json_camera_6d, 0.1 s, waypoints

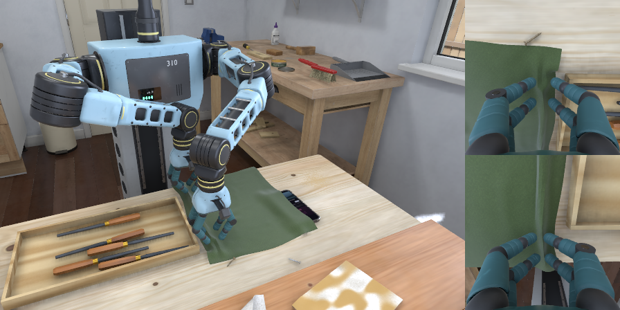R -136 93 955, -1 88 47, -92 18 -36, 9, tips 19 -16 129, 19 10 128, -19 11 128, -19 -11 128. L -49 187 776, -1 88 47, -92 18 -36, 21, tips 19 20 131, 19 -17 130, -19 -18 130, -19 17 130. Base. Camera 561, 1 -88 -47
{"right": {"position": [-0.136, 0.093, 0.955], "rotation": [0.397, 0.433, -0.809, -0.918, 0.177, -0.356], "gripper": 0.009, "thumb": [0.019, -0.016, 0.129], "index": [0.019, 0.010, 0.128], "middle": [-0.019, 0.011, 0.128], "ring": [-0.019, -0.011, 0.128]}, "left": {"position": [-0.049, 0.187, 0.776], "rotation": [0.402, 0.433, -0.807, -0.915, 0.177, -0.361], "gripper": 0.021, "thumb": [0.019, 0.020, 0.131], "index": [0.019, -0.017, 0.130], "middle": [-0.019, -0.018, 0.130], "ring": [-0.019, 0.017, 0.130]}, "base": [0.000, 0.000, 0.000]}

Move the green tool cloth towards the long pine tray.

{"right": {"position": [-0.132, 0.055, 0.935], "rotation": [0.398, 0.432, -0.809, -0.917, 0.178, -0.356], "gripper": 0.027, "thumb": [0.019, -0.022, 0.131], "index": [0.019, 0.022, 0.131], "middle": [-0.019, 0.025, 0.132], "ring": [-0.019, -0.025, 0.132]}, "left": {"position": [-0.046, 0.148, 0.758], "rotation": [0.417, 0.428, -0.802, -0.909, 0.186, -0.373], "gripper": 0.026, "thumb": [0.019, 0.022, 0.131], "index": [0.019, -0.021, 0.131], "middle": [-0.019, -0.022, 0.131], "ring": [-0.019, 0.021, 0.131]}, "base": [0.001, 0.000, 0.000]}
